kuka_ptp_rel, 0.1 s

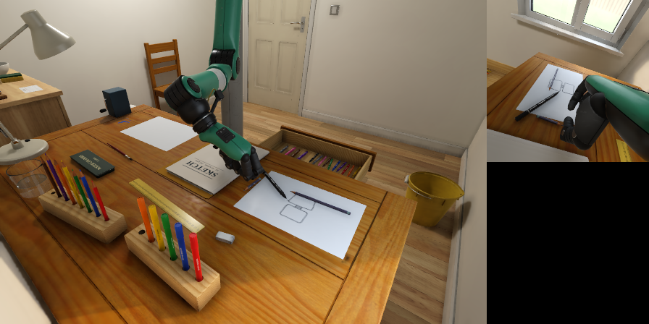R joints 19 16 81 39 -87 -53, 619 -30 167, -14 21 -97, 77 64 2, 8, tips 24 38 133, 26 78 135, 9 54 93. Camera 1203 -103 580, -84 10 -53, 12 99 0

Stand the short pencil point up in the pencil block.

PTP_REL {A1 -0.01, A2 -0.03, A3 0.14, A4 -0.28, A5 -0.04, A6 -0.03}
